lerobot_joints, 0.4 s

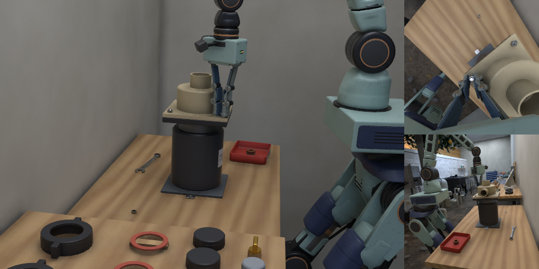R joints 5 12 9 125 -3 44 -49, 403 20 246, 0 0 -100, 81 -58 0, 12. Torso joints 354. Camera 507 1360 571, -4 -96 -28, -100 3 4
{"j1.pos": 4.6, "j2.pos": 11.7, "j3.pos": 8.5, "j4.pos": 124.5, "j5.pos": -2.6, "j6.pos": 43.8, "j7.pos": -48.8, "grip.pos": 9, "t1.pos": 354.0}

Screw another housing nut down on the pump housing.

{"j1.pos": -1.9, "j2.pos": 11.8, "j3.pos": 1.3, "j4.pos": 124.2, "j5.pos": -0.5, "j6.pos": 43.9, "j7.pos": 0.1, "grip.pos": 0, "t1.pos": 354.1}
